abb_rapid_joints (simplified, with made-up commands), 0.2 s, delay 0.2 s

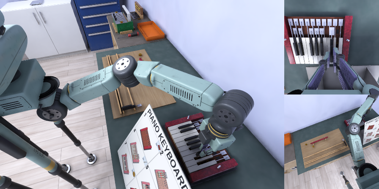R joints 3 112 94 58 69 98 -62, 753 -352 106, 0 0 -100, 0 -100 0, 8. Torso joints 590. Base. Camera 497 -503 641, 16 66 -73, 96 -28 -4
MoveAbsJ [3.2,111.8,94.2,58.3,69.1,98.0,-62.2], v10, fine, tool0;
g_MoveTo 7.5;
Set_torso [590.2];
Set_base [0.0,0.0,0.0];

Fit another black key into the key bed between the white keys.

MoveAbsJ [3.0,111.1,94.5,59.2,69.5,97.0,-62.7], v20, fine, tool0;
g_MoveTo 0.0;
Set_base [0.0,0.1,0.0];
